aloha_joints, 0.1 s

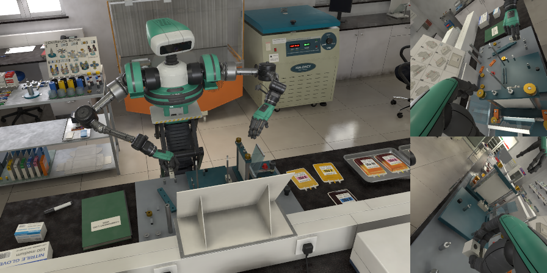R joints 42 61 -65 118 87 -40 -49, 375 -87 116, 18 16 -97, 7 98 17, 17, tips 14 30 124, 24 61 125, 6 62 125, -9 41 58, -21 40 53. L joints 50 84 -39 103 113 -72 -45, 431 345 310, 0 1 -100, -50 86 0, 96, tips 15 12 123, 21 -106 124, 4 -106 125, -13 -107 122, -28 -104 102. Torso joints 345. Base. Camera 1816 -171 1187, -84 15 -52, 21 98 -4
[0.871, 1.465, -0.682, 1.802, 1.972, -1.258, -0.777, 1.00, 0.015, 0.012, 0.123, 0.021, -0.106, 0.124, 0.004, -0.106, 0.125, -0.013, -0.107, 0.122, -0.028, -0.104, 0.102, 0.727, 1.073, -1.140, 2.053, 1.517, -0.691, -0.864, 0.17, 0.014, 0.030, 0.124, 0.024, 0.061, 0.125, 0.006, 0.062, 0.125, -0.009, 0.041, 0.058, -0.021, 0.040, 0.053, 0.345, 0.000, 0.000, 0.000]

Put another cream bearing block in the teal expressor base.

[0.869, 1.467, -0.683, 1.803, 1.974, -1.255, -0.779, 1.00, 0.015, 0.012, 0.123, 0.021, -0.106, 0.124, 0.004, -0.106, 0.125, -0.013, -0.107, 0.122, -0.028, -0.104, 0.102, 0.828, 0.859, -1.164, 1.939, 1.439, -0.782, -0.775, 0.01, 0.016, 0.049, 0.118, 0.022, 0.051, 0.122, 0.006, 0.054, 0.122, -0.010, 0.042, 0.057, -0.021, 0.041, 0.052, 0.346, 0.000, 0.000, 0.000]
